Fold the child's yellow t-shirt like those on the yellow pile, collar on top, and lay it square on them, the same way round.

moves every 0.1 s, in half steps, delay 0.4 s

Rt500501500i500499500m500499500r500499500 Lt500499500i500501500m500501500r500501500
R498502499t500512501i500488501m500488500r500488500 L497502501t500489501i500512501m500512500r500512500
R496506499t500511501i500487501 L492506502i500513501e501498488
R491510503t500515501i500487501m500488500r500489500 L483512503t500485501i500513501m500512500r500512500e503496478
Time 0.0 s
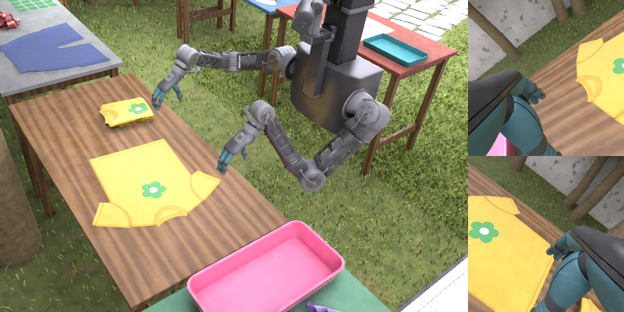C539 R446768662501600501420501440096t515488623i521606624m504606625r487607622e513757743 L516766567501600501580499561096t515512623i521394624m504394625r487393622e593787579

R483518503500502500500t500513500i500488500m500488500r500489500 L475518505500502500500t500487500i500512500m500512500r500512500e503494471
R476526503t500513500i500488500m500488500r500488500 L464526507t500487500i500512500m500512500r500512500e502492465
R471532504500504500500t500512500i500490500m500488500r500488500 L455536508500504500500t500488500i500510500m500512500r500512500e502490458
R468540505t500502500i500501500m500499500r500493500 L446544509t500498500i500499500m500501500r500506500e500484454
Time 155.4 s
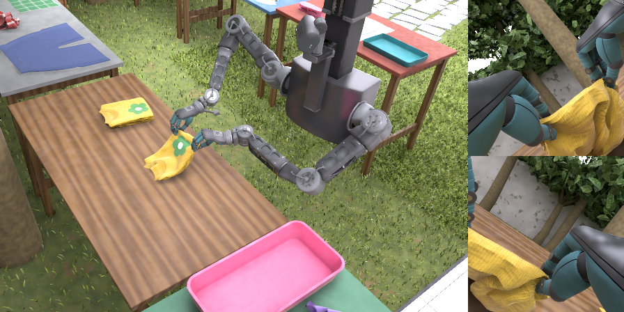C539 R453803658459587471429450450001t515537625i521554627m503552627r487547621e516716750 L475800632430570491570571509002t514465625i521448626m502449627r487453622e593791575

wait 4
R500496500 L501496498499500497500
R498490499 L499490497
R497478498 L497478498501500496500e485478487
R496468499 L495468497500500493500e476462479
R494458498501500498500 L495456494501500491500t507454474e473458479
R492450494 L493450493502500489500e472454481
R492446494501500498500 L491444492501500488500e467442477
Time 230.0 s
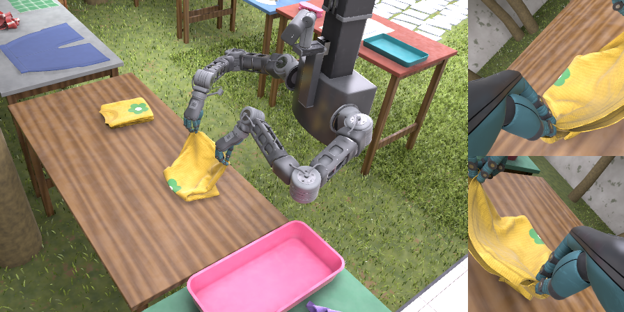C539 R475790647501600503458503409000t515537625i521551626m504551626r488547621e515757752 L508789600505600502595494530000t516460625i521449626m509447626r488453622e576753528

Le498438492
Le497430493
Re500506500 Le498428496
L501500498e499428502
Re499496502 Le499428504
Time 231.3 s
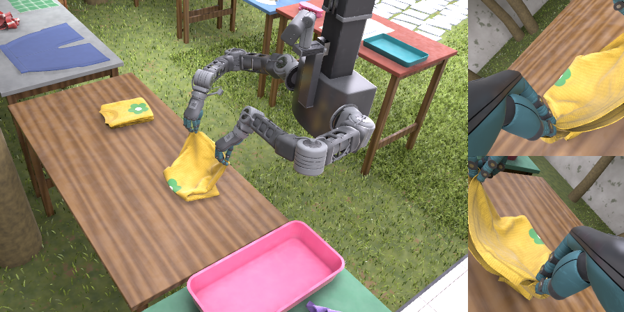C539 R475790647502600503458503409000t515537625i521551626m504551626r488547621e515757752 L508789600505600501596495529000t516460625i521449626m509447626r488453622e575722528

R465432488489504505500 L485432465496500512500
R467428487488504506500 L487430469496500512500e530470489
R472426491488504506500 L489426473495500514500
R480426494488504506500 L492428480495500514500
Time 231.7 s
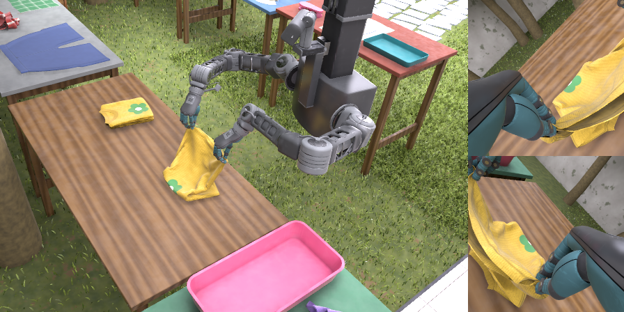C539 R470783646499600499456499410000t515537625i521551626m504551626r488547621e513756750 L506782596500600500596500529000t516460625i521448626m509447626r488453622e579719526

R488424496488504506500 L496426488495500514500
R493424500488504506500 L499426494495500514500
R501424503488502506500 L503426499495500514500e518468502
R504424505488500506500 L505424503496500512500i497528485
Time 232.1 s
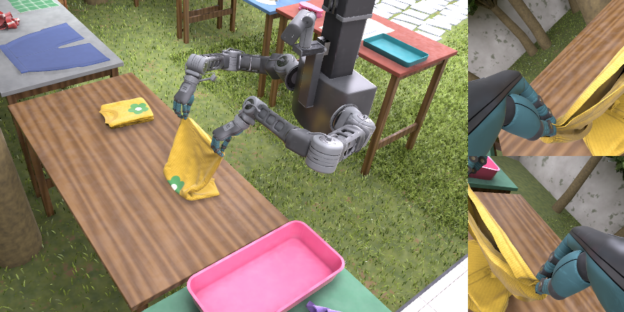C539 R464768643495599491454490412000t515537625i521551626m504551626r488547621e510755746 L502767589490600497595510529000t516460625i521448626m509447626r488453622e585714523

R507422507488500506500 L508422506496500512500
R509422508488500506500 L510422507495500511500
R510422510488500506500 L512422508494500513500
R512422511488500506500 L513422509495500514500e516466509
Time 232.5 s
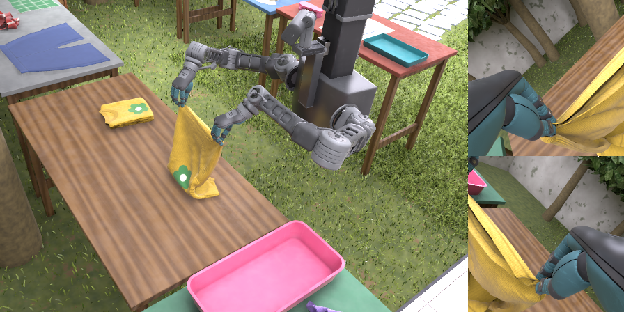C539 R462752642490598483453480414000t515537625i521551626m504551626r488547621e508753745 L502752587481598494594520529000t516460625i521448626m509447626r488453622e589709522

R514422512487500505500 L513422509495500514500e518466510
R514422512487500505500 L513422509496500512500e515468510
R514424512488500506500 L515424510496500512500e512472511
R514422512488500506500 L515424510496500512500e514470512
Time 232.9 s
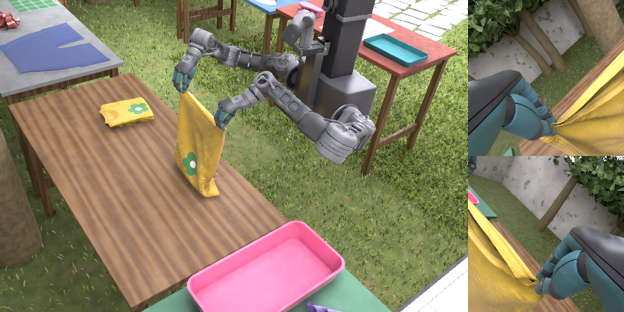C539 R463736644486596475454471416000t515537625i521551626m504552627r488547621e507749745 L503736588472596491592529528000t516460625i521448626m509447626r488453622e592703523

R515426513489500505500 L515426513496500512500
R517428514489500505500 L517428514496500512500
R519432515491500506500 L517432514496500509500
R517442514492500504500 L518440512496500509500
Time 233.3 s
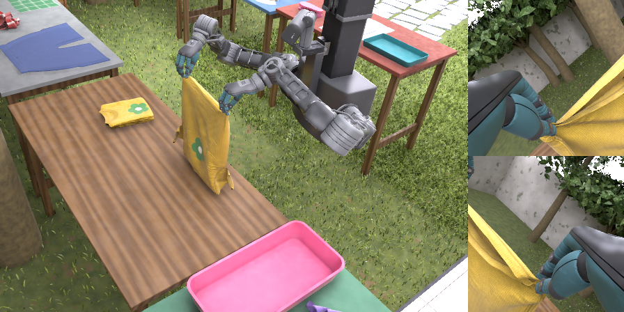C539 R466720646481592466455462419000t515537625i521551626m504552627r488547621e507746745 L506719590464592489588538527000t516460625i521448626m509447626r488453622e595696525

R514452512493500503500 L515452510497500508500
R510466507493500503500 L512466508498500506500e510484510
R507478505e500490500 L507478505
R505488503e502490504 L503488502499500502500
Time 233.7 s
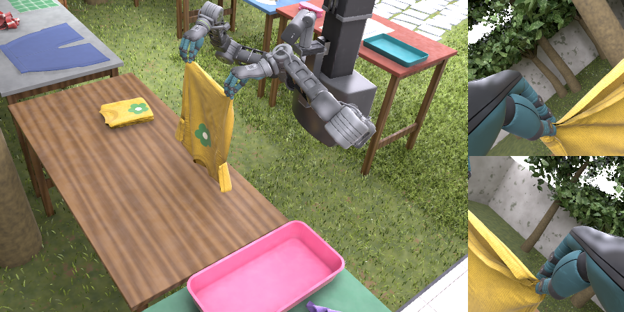C539 R469705648478589460457454422000t515537625i521551626m504552627r488547621e505742743 L509704593456589487585546526000t516460625i521448626m509447626r488453622e597691528

hold
L500500500
L500498500
hold
